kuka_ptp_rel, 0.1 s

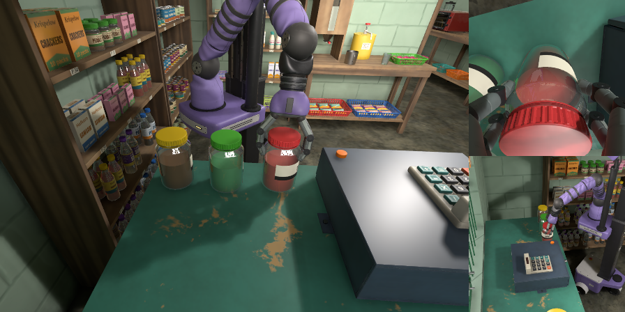R joints -102 35 -36 90 13 49 -58, 230 550 117, 23 15 -96, -56 83 0, 72, tips 19 -45 146, 18 43 146, -18 44 146, -18 -46 146. Torso joints 502. Camera 667 853 453, -55 -61 -56, -75 66 1

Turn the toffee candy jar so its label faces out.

PTP_REL {A1 2.45, A2 -1.13, A3 2.90, A4 0.72, A5 -0.17, A6 -1.23, A7 -6.83}
GRIP(57.1)
